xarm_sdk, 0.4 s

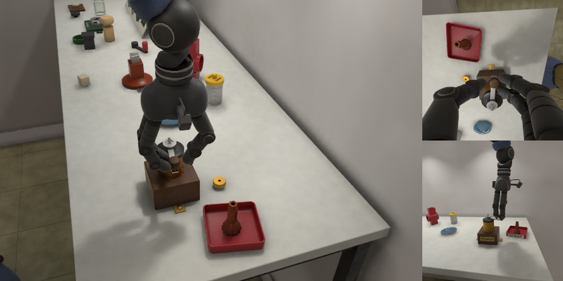R 661 -547 151, 2 9 -100, -95 33 1, 24, tips 0 -24 177, 15 22 178, -15 22 178. Base. Camera 408 -1071 618, 43 68 -59, 85 -53 2
arm.set_servo_cartesian([661.5, -547.4, 150.7, 179.3, 5.2, -109.1])
arm.set_gripper_position(132)
arm.move_thumb(0.0, -24.3, 176.7)
arm.move_index(15.2, 21.9, 177.6)
arm.move_middle(-15.2, 22.1, 178.4)
base.move(0.0, 0.0, 0.0)

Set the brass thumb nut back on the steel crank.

arm.set_servo_cartesian([661.0, -547.6, 156.8, 179.2, 5.2, -108.9])
arm.set_gripper_position(184)
arm.move_thumb(0.0, -28.7, 176.6)
arm.move_index(15.2, 27.0, 178.7)
arm.move_middle(-15.2, 27.9, 178.5)
